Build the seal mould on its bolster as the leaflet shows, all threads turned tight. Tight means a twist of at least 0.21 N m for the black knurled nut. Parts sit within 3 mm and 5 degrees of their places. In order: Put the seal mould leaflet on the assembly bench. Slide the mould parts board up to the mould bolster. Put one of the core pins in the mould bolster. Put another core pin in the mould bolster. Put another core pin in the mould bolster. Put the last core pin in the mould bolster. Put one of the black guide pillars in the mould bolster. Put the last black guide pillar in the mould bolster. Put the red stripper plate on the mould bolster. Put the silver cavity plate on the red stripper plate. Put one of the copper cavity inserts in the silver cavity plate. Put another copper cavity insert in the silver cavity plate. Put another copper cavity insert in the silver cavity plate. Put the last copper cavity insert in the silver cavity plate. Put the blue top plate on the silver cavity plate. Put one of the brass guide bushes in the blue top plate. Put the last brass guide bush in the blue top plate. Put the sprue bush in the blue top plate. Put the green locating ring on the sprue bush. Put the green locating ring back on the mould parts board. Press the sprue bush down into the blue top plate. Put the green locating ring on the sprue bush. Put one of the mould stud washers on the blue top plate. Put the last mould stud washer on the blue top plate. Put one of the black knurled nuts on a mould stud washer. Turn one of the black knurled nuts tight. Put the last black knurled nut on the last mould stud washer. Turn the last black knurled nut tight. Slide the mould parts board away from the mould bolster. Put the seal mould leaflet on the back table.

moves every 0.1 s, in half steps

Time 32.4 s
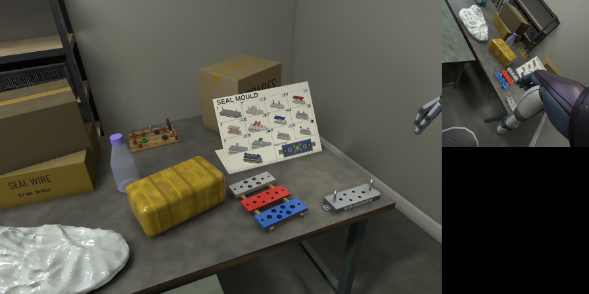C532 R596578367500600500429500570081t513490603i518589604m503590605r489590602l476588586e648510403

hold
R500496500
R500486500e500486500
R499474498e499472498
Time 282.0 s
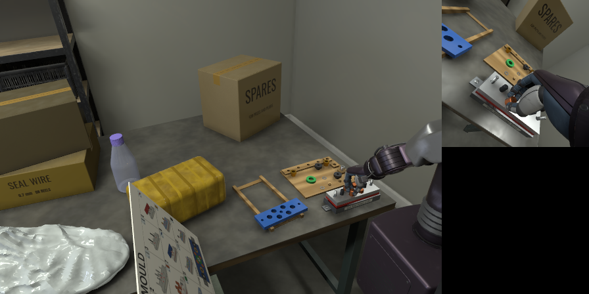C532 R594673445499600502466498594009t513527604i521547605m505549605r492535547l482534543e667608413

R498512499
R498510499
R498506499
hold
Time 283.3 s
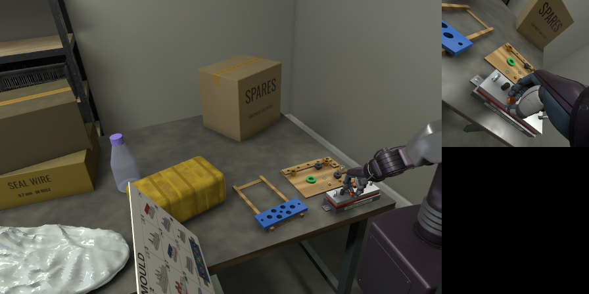C532 R595674445499600502466497594016t513523605i521551605m505550604r492535547l482535543e667609414

Rt501500500m500506501
Rt500501500
Rm500506502
hold
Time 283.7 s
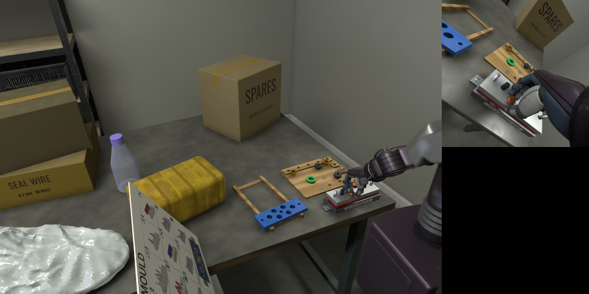C532 R595674445499600502466497594018t513522605i521553606m504553604r492535547l482535543e667609414

Rm501506502
hold
Rm501506502
R496498501
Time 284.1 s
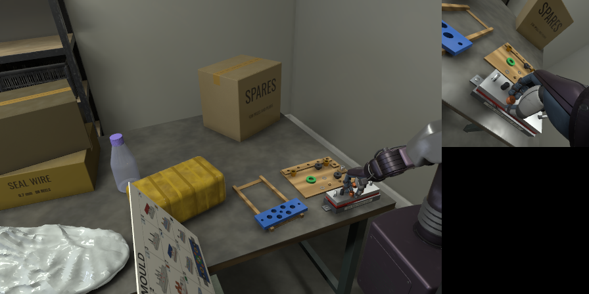C532 R595674445499600502466497594018t513523605i521553606m505554605r492535547l482535543e667609414

R492480499m501506502
R484462497t500498500i500504500m501508501r500500501l500500501
R470460494501498498500i499504500m501504500r500499503l500499503e480466504
R458468492t500496500i499506500m500502499r500499506e464468513
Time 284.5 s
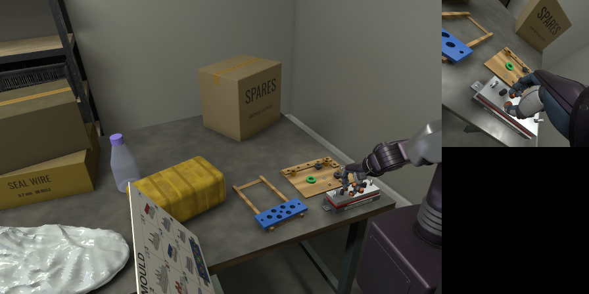C532 R592668444499600502466497594025t513521605i521556606m506561607r492535548l481534544e665605414

R451484490500496500500m500499499l501499504e456476519
R448496491t500495500i500505500m499501499
R442506489498496499500i500504500r500500502l500500502
R439510488498496499500t500496500i500504500m500504500r500500502l500500501
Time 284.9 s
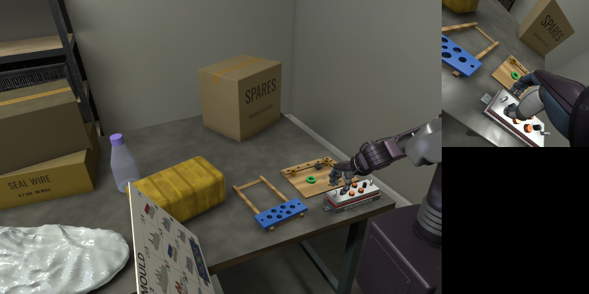C532 R581667443499600502464498593033t512517605i520562606m505562605r492534553l482533548e655601419

R435512487500496500500t500496500i500504500m500504500l500500501
R435512487500496500500t500496500i500504500m500504500r500500502l500500501
R435512487500496500500t500495500i500505500m500504500l500500501e436498521
R437510487500496500500t500495500m500504500
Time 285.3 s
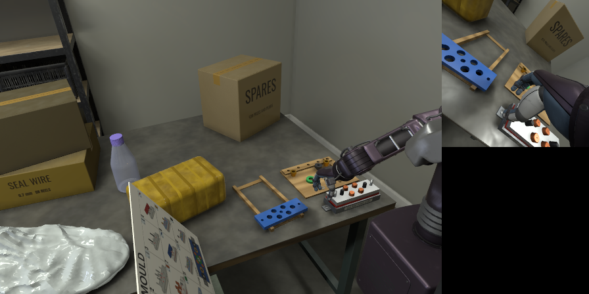C532 R568670440500600501461499592042t512512605i520567606m505567605r492534556l482533549e641601424

R435512487500496500500t500495500i500505500m500505500l501499501
R437512487500496500500t500495500i500504500m500505500
R437512487500496500500t500495500i500505500m500505500
R437512487500496500500t500494500i500505500m500505500e437506506
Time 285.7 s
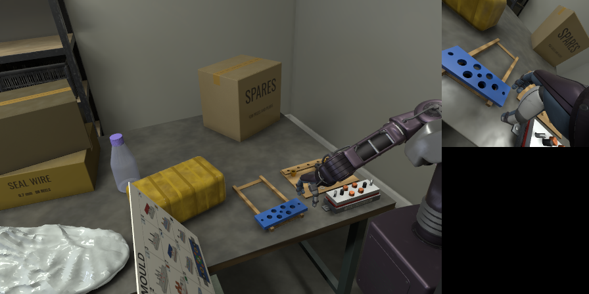C532 R555672438500600501458499591054t512506605i520572606m505573605r492534556l482532550e627603427

R435512487500496500500i500505500m500505500e435506504
R437512487500496500500t500494500i500506500m500506500e438510502
R439512488500496500500e442514502
R443512487500496500500m500503500e448514499
